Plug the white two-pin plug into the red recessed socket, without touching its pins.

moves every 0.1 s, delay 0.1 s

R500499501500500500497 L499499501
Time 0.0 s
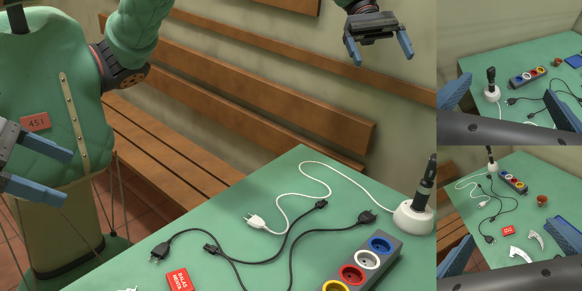C533 R446588366580559514524491403110e331652320 L596581466513544411401510490110e491504458

R504498504501501502500
R512498509502504505492
R523498516503506509500
R531499522503508512495 L501499502
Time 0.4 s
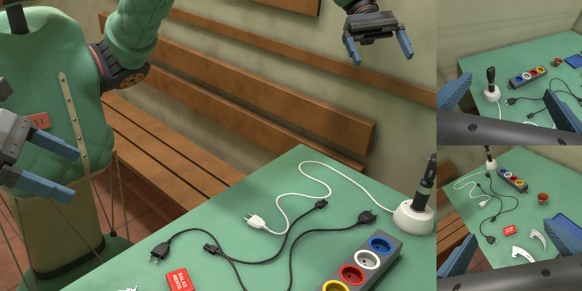C533 R451588369576564512520496402102e340646319 L596581466513544411401510490110e491504458

R536502525504510514500
R539504527504510515495e551464496
R540507528505510514500e545461498
R539509527505510514495e540458500 L498498501
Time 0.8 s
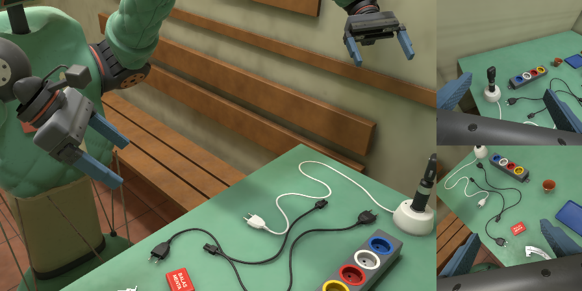C533 R468591380562578507505505400092e362630317 L597582466513544411401510490110e491503458

R540512526505510514500e538457502
R539514525504509513495e534457504
R539517525504509513500e540470509
R538517525505509513495e541473512
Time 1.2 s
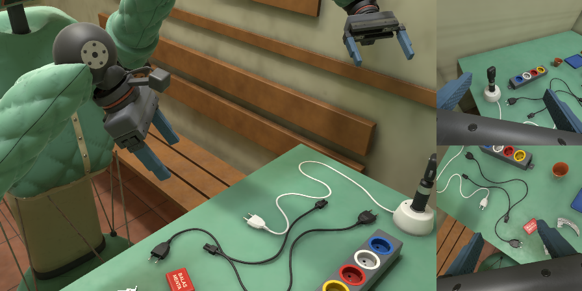C533 R485597391545589504489510401082e379612319 L596582466513544411401510490110e491503458

R538520525505510514500e542475514
R536521523505510513495e542487516
R535524524505509513500e540486518 Le504504496
R534525522505509513495e536484518
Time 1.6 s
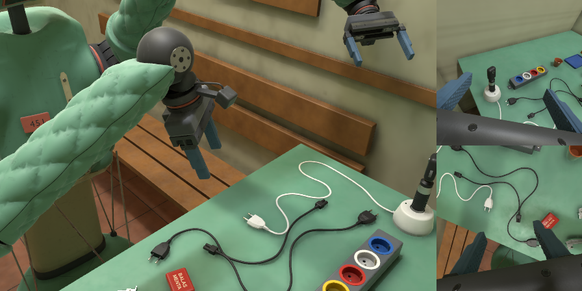C533 R502608402526596506472514405072e397602326 L597582466513544411401510490110e490503458

R533527521504510513500
R532530521505510513495
R530531519505509513500e538508524
R527532518505509514500e532496522
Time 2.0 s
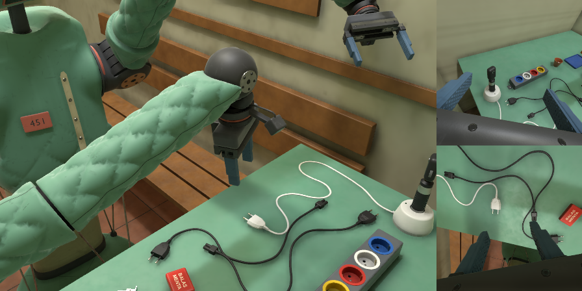C533 R516621410507599511456512411062e413601336 L597582466513544411401510490110e490504458

R523534516505510514500e532500523
R520533514504510513500
R516538512504510513500
R513537510505510513500
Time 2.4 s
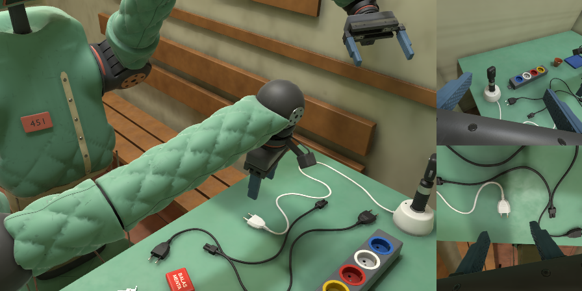C533 R526637417487598517441507419062e425603345 L596582466513544411401510490110e490503457

R508535507505509512500e517520515
R504529505504507511500e513506512
R500520502502505507500e509501508
R499513502501504504500e505505505
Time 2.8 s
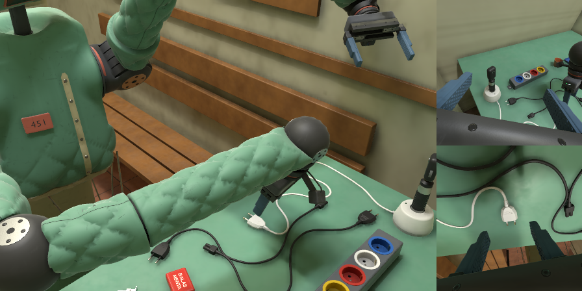C533 R529650419474593525432501426062e430607349 L597582466513544411401510490110e489503457

R499507501501503503500
R499502500
hold
hold
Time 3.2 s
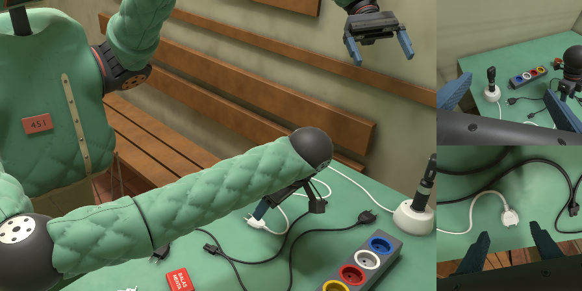C533 R529653419472592526430500428062e430608350 L596582466513544411401510490110e489504458

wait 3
R498497500
R497497500
hold
hold
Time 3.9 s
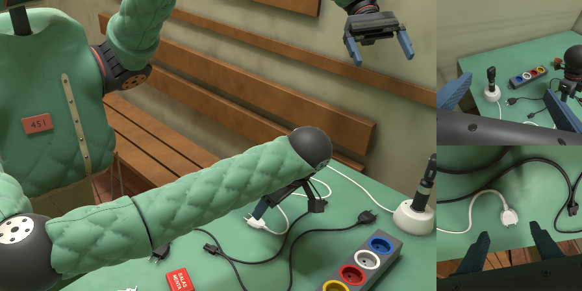C533 R528652419472592526430500428062e430608349 L596582466513544411401510490110e489504457

hold
R497506503502499502500
R495515505504499504500
R493523507506500506500
R491525507507500507500
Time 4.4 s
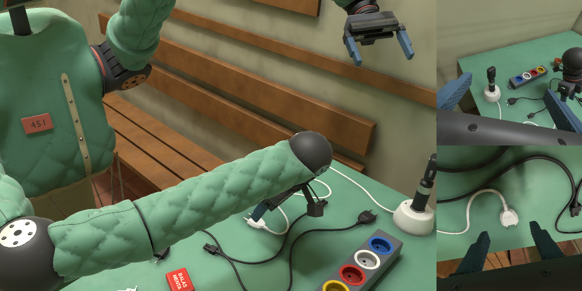C533 R527657420468590530431500428062e430613350 L596582466513544411401510490110e489504457

R492521506505500505500
R494515504502500502500
R495509503
R497506502
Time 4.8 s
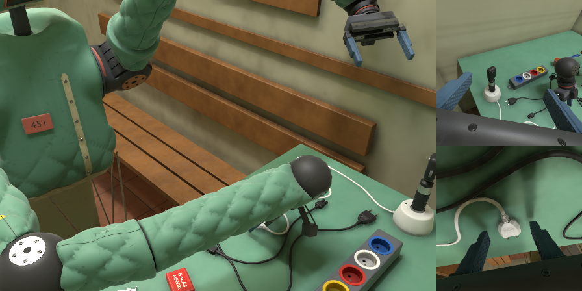C533 R525666423463586535431500428062e430620350 L596582466513544411401510490110e489504457

hold
hold
R499498500
hold
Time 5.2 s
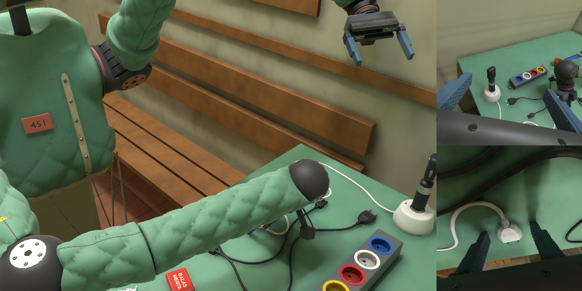C533 R524667423463586535431500428062e430620350 L597582466513544411401510490110e489504458

R498498500500500500460
R498498500500500500460
R499498501500500500460
R499499501500500500460
R499499500500500500490
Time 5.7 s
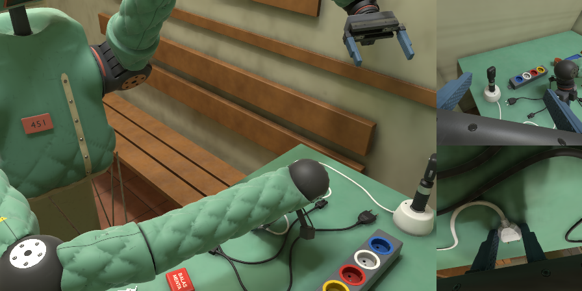C533 R524667423463586535431500428034e430620350 L596582466513544411401510490110e489504457

R499499500500500500490
R499498500500500499490
R499492499499499497500
R501485498498498495500
R503480497496496491500
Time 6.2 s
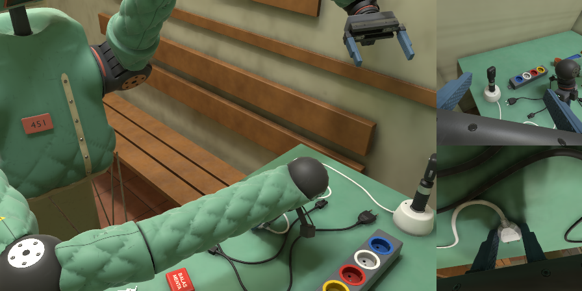C533 R525664422466588533432501427034e430618350 L597582466513544411401510490110e489504457

R504478496495495487500
R507476492494494484500
R509475490493494484500
R512476487493494483500
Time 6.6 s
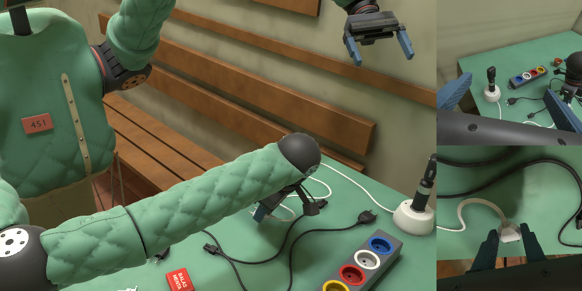C533 R528655419483596523440508421034e427609347 L596582466513544411401510490110e489504458

R514477486493494483500
R515479484493493483500
R516480482492493483500
R517482481493494483500
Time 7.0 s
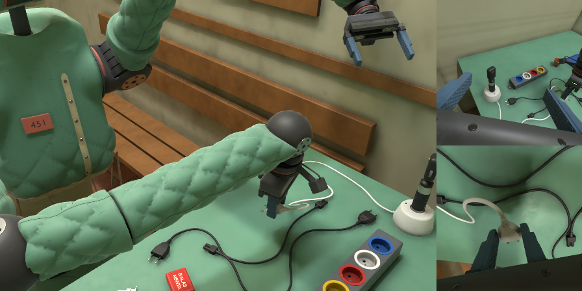C533 R535647413505599512451513414034e423602343 L596582466513544411401510490110e489504458

R519483480493494483500
R520486479493494482500
R519487479493494482500
R519488478493493483500
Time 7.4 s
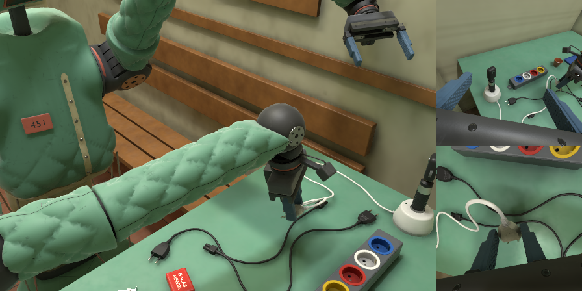C533 R544641404529595504462515409034e418599340 L596582466513544411401510490110e489504458

R520489478493493483500
R520491478493494482500
R520493478493494482500
R518496479493494483500
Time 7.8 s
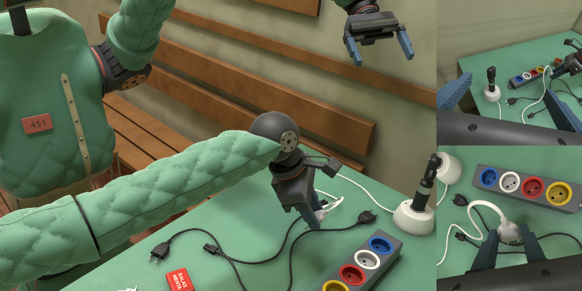C533 R553638394552585499475513404034e414600336 L596582466513544411401510490110e489504458

R518498479493494483500
R517499480493494483500
R516500480493493482500
R515503482493493482500
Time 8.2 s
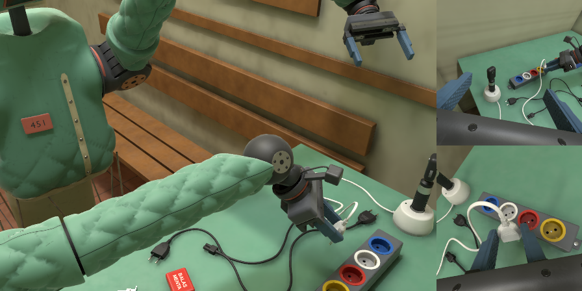C533 R561638385572570496487508401034e408607333 L596582466513544411401510490110e490504458

R513505484493494483500
R510505487494495485500
R507504491496496489500
R506505493497498493500e499513501
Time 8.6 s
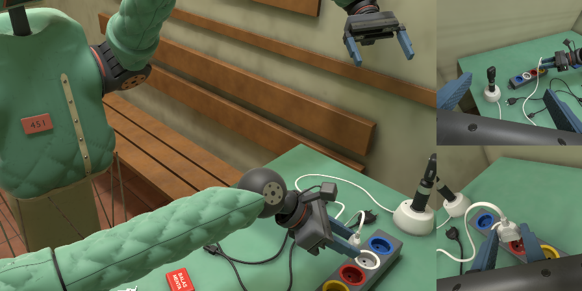C533 R566641380585553497496501400034e404616331 L596582466513544411401510490110e490504458

R506505493e503508503
R503503496
hold
hold
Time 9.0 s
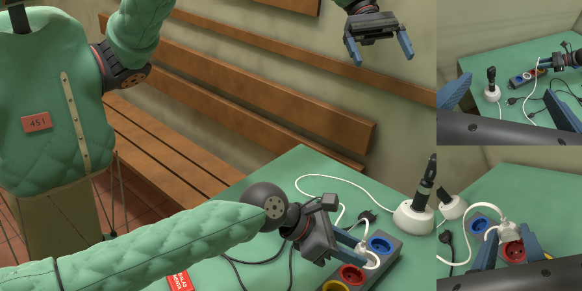C533 R569643378586551497497500400034e404618331 L597582466513544411401510490110e490503458

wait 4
R499498501
hold
hold
hold
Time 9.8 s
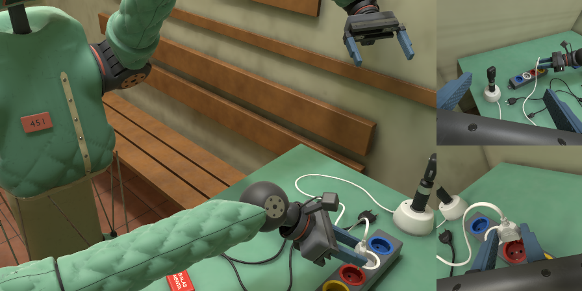C533 R569642378586551497497500400034e405618331 L596582466513544411401510490110e490503458

R498503501
R497509501
R497512501
R498513500
R498512500
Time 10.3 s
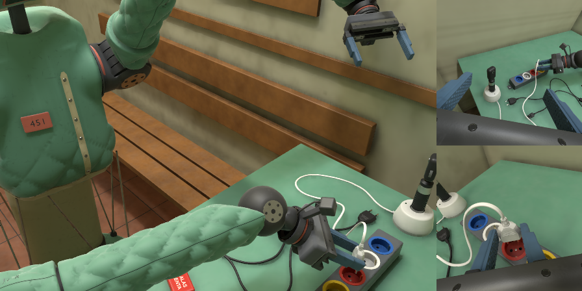C533 R568647378586551497497500400034e404622331 L596582466513544411401510490110e490503458

R498510501
R498507501e502505502
R499507501
R499505500
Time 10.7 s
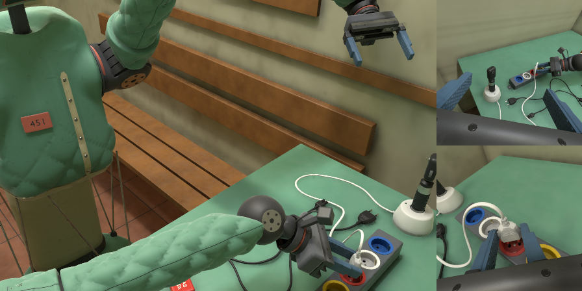C533 R568651378586551497497500400034e404624331 L596582466513544411401510490110e490503458

R498505500
R498504500
R499504500
R499504500
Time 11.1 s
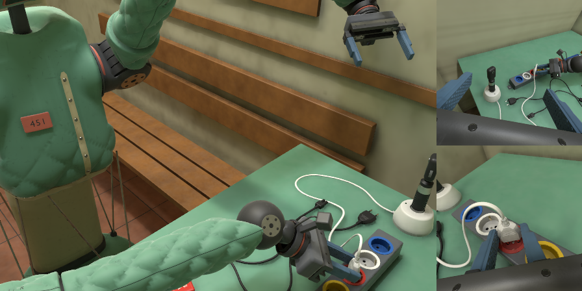C533 R568654378586551497497500400034e404626332 L596582466513544411401510490110e490503458

R498504501
hold
hold
R499500500
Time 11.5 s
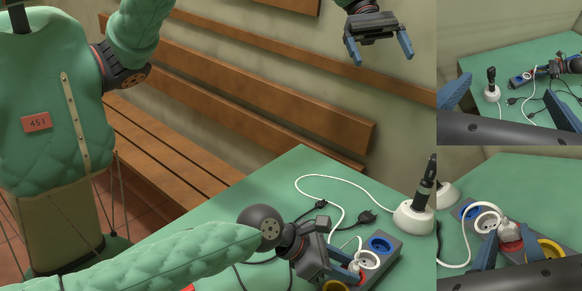C533 R568656378586550497497500400034e404627332 L596582466513544411401510490110e490503458

R499500500
R499500500500500500510
R499500500500500500509
hold
hold
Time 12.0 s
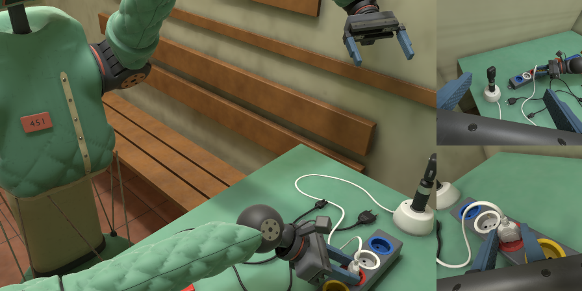C533 R568656378586550497497500400044e403627332 L596582466513544411401510490110e490503457

R499499502
R504493501
R508488501
R507487501
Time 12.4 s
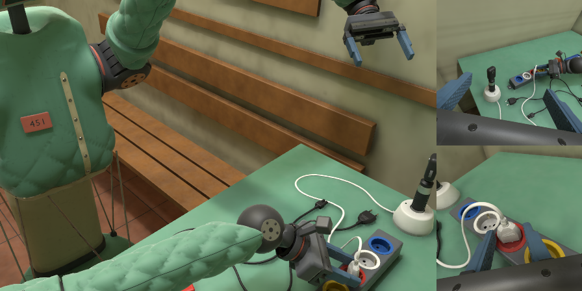C533 R569654378586550497497500400043e405626333 L597582466513544411401510490110e490503458

R502492501
hold
hold
R499499500500500500460
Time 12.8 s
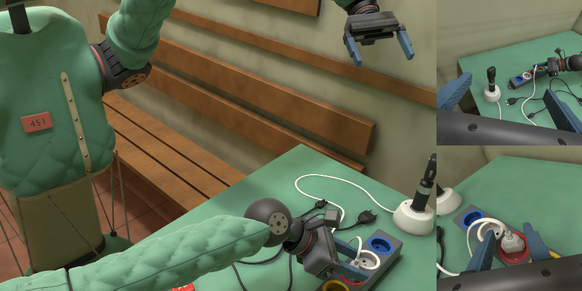C533 R571652378586551497497500400043e406625333 L596582466513544411401510490110e490503457

R499499500500500500460
R499498500500500500460
R499498500500500500469
hold
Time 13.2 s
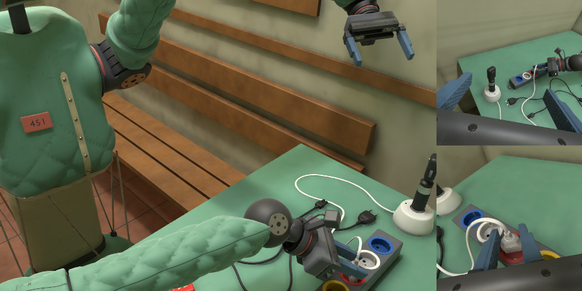C533 R571652378586551497497500400029e406625333 L597582466513544411401510490110e490503458

R498500500e504499502
R498503500
R499506500
R499508500
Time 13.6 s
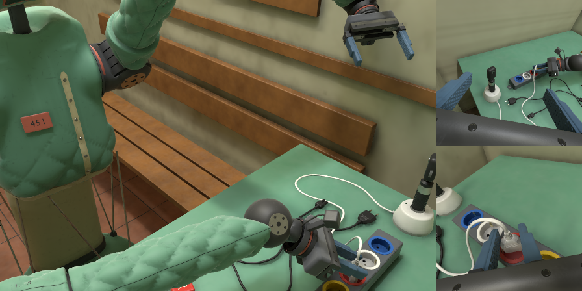C533 R571653378586550497497500400029e406625333 L596581466513544411401510490110e490503458

R499507500
R499509500
R499509500
R499510500
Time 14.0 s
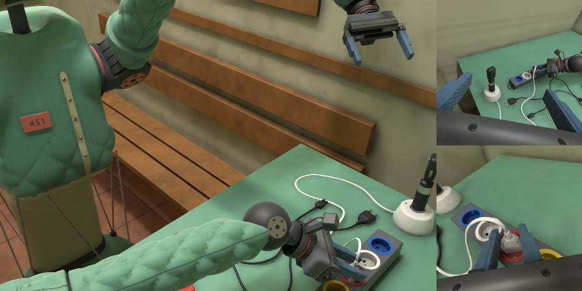C533 R571654378587550497497500400029e406626333 L596581466513544411401510490110e490503457

hold
R499506500
R499503500
R499500500
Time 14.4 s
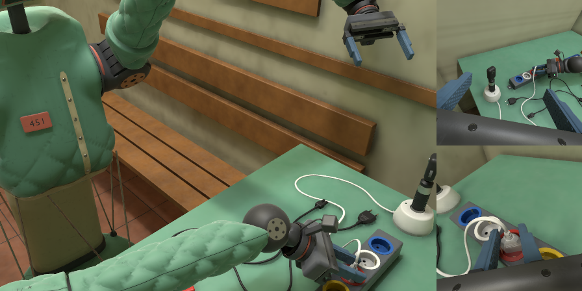C533 R571655378587550497497500400029e406627333 L596582466513544411401510490110e490504457

R499498500
R499496500
hold
hold
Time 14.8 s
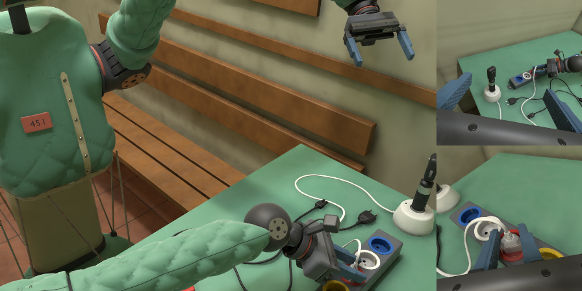C533 R571655378586551498497500400029e406626333 L597582466513544411401510490110e490503458

R499495501500500499533
hold
hold
hold
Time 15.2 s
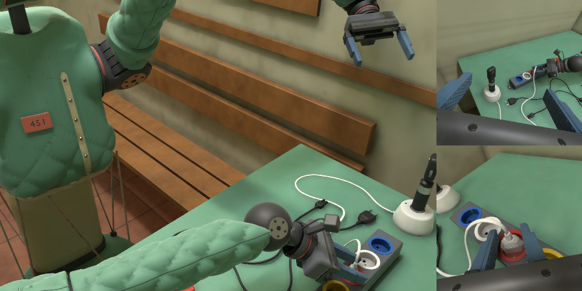C533 R571654378586551498497500400056e406625333 L596581466513544411401510490110e490503458

R498500500
hold
R495495500
R488486501
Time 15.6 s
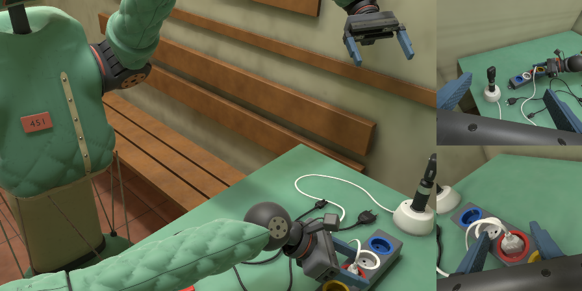C533 R571654378586551497497500400062e406626333 L597582466513544411401510490110e490503458

R480475501e490486492
R473464501e486478489
R469456501
R470455502
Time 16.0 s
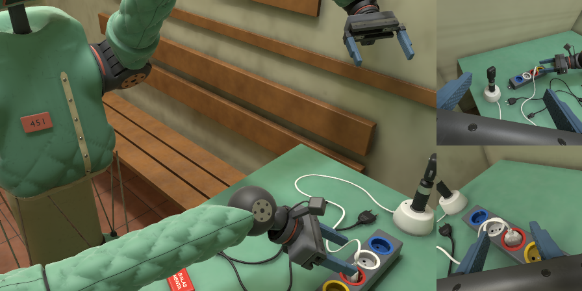C533 R560640378586550497497500400062e398617327 L596581466513544411401510490110e490503458

R475457501
R480464501e490478494
R487476502e495485497
R493487501
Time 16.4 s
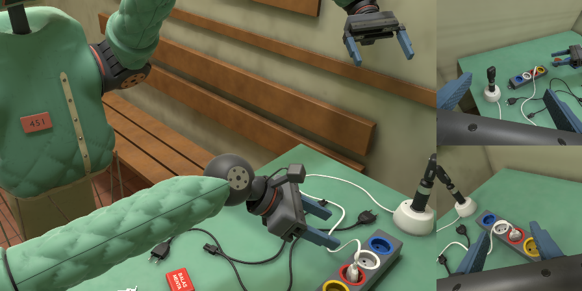C533 R552626379586550497497500400062e392609324 L596582466513544411401510490110e490504458

hold
hold
hold
L498498501
hold
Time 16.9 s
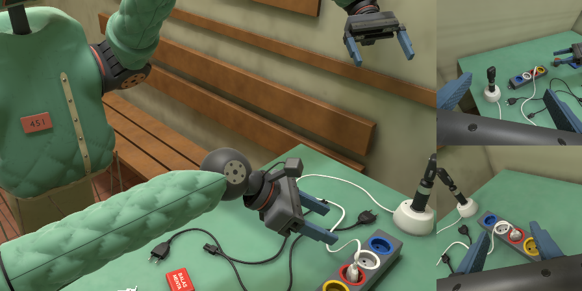C533 R552625379586551498497500400062e392608324 L596582466513544411401510490110e490503458

hold
R498499500
hold
hold
hold
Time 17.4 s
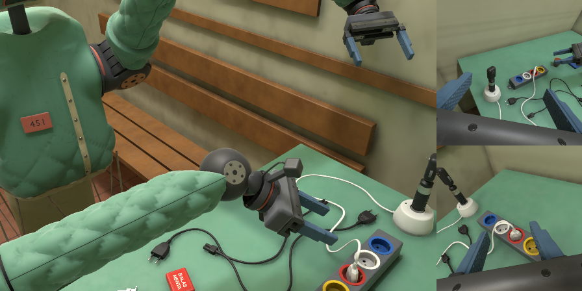C533 R552625379586551498497500400062e392608324 L596582466513544411401510490110e490503458

hold
hold
hold
hold
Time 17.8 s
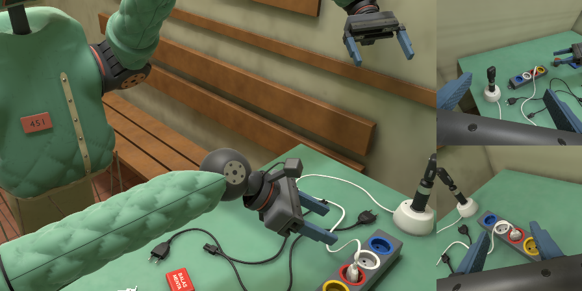C533 R552625379586551498497500400062e392608324 L596582466513544411401510490110e490503458

hold
hold
hold
hold
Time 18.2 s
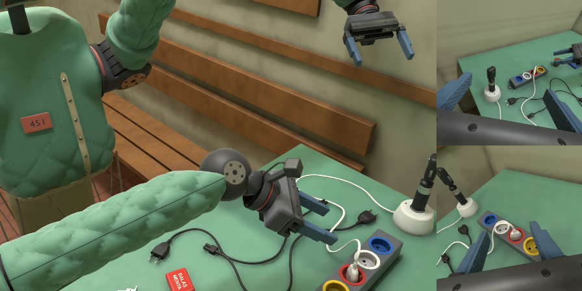C533 R552625379586551498497500400062e392608324 L596582466513544411401510490110e490503458

done
